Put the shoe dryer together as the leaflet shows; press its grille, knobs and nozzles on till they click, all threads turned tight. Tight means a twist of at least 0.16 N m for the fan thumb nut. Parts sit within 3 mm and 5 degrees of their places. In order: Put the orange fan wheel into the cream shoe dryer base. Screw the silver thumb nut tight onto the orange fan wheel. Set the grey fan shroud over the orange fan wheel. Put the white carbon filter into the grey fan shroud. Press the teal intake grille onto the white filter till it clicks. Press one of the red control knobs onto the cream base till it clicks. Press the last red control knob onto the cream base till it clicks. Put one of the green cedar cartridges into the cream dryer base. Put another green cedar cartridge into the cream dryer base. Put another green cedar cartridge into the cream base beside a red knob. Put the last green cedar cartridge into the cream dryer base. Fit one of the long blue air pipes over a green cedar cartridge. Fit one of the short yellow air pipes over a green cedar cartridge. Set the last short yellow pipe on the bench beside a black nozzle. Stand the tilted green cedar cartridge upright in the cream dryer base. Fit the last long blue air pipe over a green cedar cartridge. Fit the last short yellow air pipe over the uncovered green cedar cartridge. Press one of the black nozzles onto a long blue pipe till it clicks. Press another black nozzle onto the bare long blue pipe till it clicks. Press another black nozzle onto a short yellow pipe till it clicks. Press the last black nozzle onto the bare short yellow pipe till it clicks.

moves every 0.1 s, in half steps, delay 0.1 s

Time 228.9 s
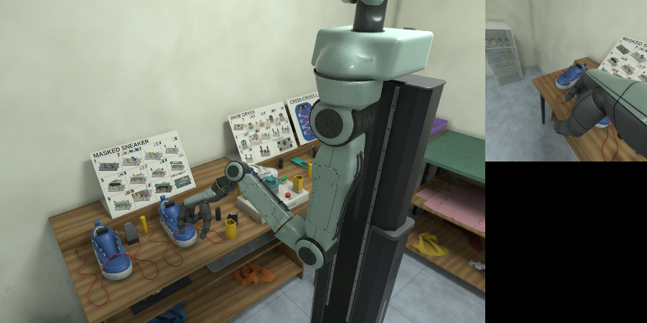C528 R452682469484591461406498534036t519518649i519594650m508553589r487549580e547666430

B441500500
B441500500
B442500500
B444500500
B448500500
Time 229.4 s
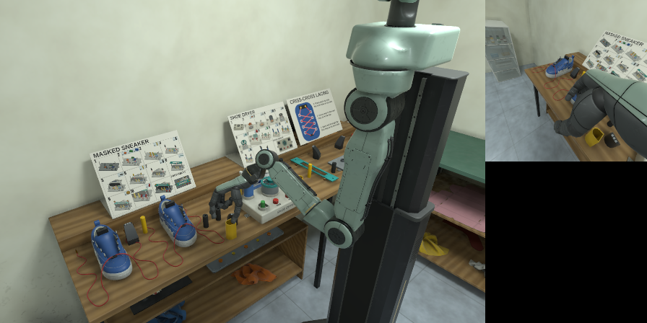C528 R478682489484591461406498534036t519518649i519594650m508553589r487549580e572666450

B453500501
B460500501
B468500500
B476500500
B485500500
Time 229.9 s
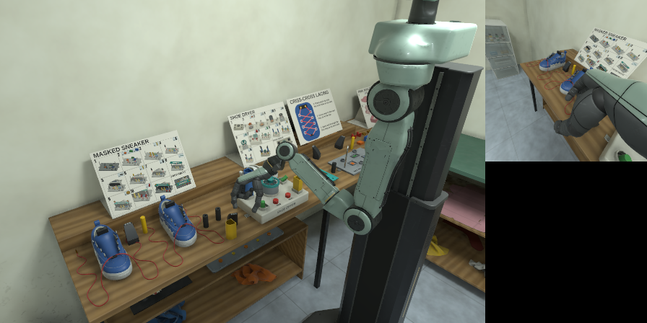C528 R496682503484591461406498534036t519518649i519594650m508553589r487549580e591666465

B494500499
B499500495
B500500488
B500500480
B500500472
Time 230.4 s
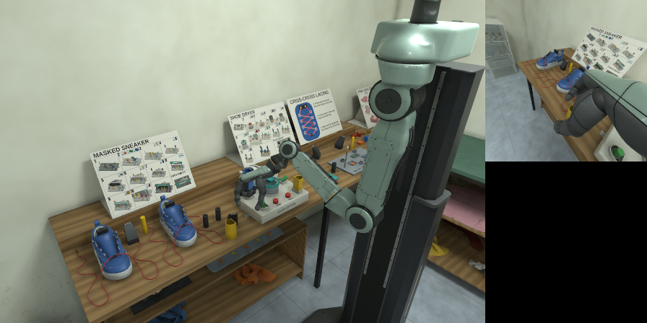C528 R498682507484591462407498536036t519518649i519594650m508553589r487549580e595666467

B500500464
R502500501 B500500457
B501500451
R500500500 B501500446
B500500442
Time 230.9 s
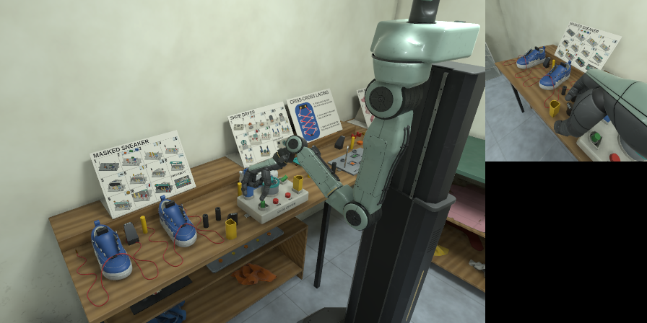C528 R505682525478591465414498550036t519518649i519594650m508553589r487549580e593666470

B500500439
R502500501 B500500436
B500500435
B500500435
B500500436
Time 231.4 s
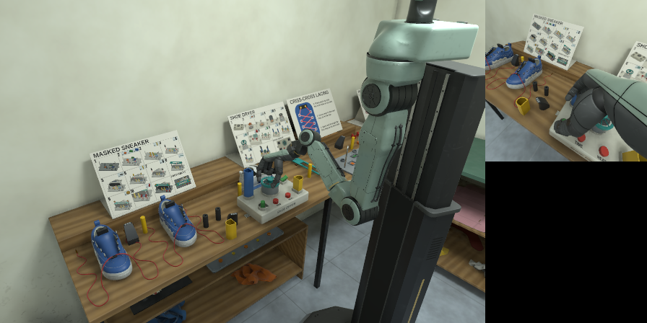C528 R520682551470591471428498570036t519518649i519594650m508553589r487549580e593666475

B500500438
B500500441
B500500445
B500500451
B500500457
